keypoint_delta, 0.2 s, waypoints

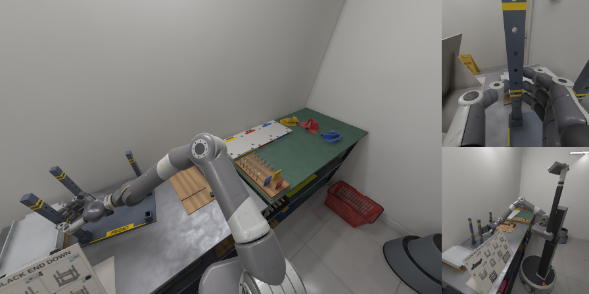R -622 610 279, -93 23 -30, -29 7 95, 20, tips 0 -21 175, 30 20 178, 0 23 178, -30 25 177. Base. Camera 806, 0 64 77, 100 0 0

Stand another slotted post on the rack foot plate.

R500514500495502514504499486t500519492i500488495m500488496r500491497 B500500500
